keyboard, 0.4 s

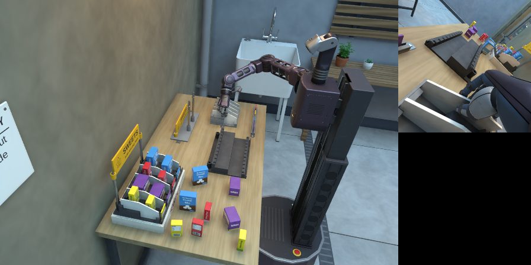R 187 900 1439, -1 100 -6, -21 -6 -98, 0, tips 12 34 104, 20 45 105, 1 45 106, -8 33 52, -18 33 46. Base. Camera 965, 2 58 81, 100 -4 0

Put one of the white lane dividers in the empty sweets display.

> r1 s1 middle 0 -1 -1 ring 0 0 -1 little 0 1 -1
